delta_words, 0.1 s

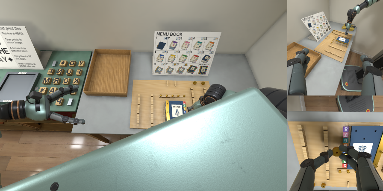R 299 719 242, 0 100 0, -100 0 -4, 13, tips 0 -13 145, 12 17 146, -12 17 146. L -256 461 190, 80 50 32, 37 0 -93, 126, tips 0 75 145, 12 -74 147, -12 -74 147. Base. Camera 816, 0 90 44, 100 0 0

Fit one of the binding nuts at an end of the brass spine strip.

R left 36 up 2 near 8 ccw 24 close 13t500516493i500487495m500487495 L right 0t500500500 B500500500
